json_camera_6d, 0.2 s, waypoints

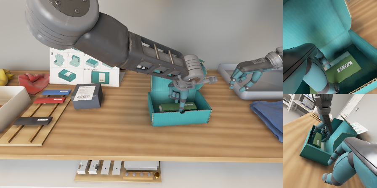R 389 -26 651, -24 78 58, -95 -30 2, 14, tips 15 27 124, 15 67 125, 7 43 74, -10 40 66. L 154 44 667, 2 86 51, 7 50 -86, 27, tips 16 -17 125, 15 -74 125, 6 -44 66, -10 -42 59. Base. Camera 471, -1 -83 -55
{"right": {"position": [0.389, -0.026, 0.651], "rotation": [-0.187, 0.544, -0.818, -0.953, -0.303, 0.016], "gripper": 0.014, "thumb": [0.015, 0.027, 0.124], "index": [0.015, 0.067, 0.125], "middle": [0.007, 0.043, 0.074], "ring": [-0.010, 0.040, 0.066]}, "left": {"position": [0.154, 0.044, 0.667], "rotation": [0.997, -0.053, 0.054, 0.073, 0.504, -0.860], "gripper": 0.027, "thumb": [0.016, -0.017, 0.125], "index": [0.015, -0.074, 0.125], "middle": [0.006, -0.044, 0.066], "ring": [-0.010, -0.042, 0.059]}, "base": [0.000, 0.000, 0.000]}

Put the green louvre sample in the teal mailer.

{"right": {"position": [0.389, -0.026, 0.650], "rotation": [-0.187, 0.544, -0.818, -0.953, -0.303, 0.016], "gripper": 0.014, "thumb": [0.015, 0.026, 0.125], "index": [0.016, 0.068, 0.125], "middle": [0.006, 0.043, 0.074], "ring": [-0.010, 0.040, 0.066]}, "left": {"position": [0.155, 0.069, 0.680], "rotation": [0.997, -0.054, 0.053, 0.071, 0.463, -0.883], "gripper": 0.012, "thumb": [0.015, -0.023, 0.123], "index": [0.016, -0.068, 0.124], "middle": [0.006, -0.044, 0.067], "ring": [-0.010, -0.041, 0.060]}, "base": [0.000, 0.000, 0.000]}
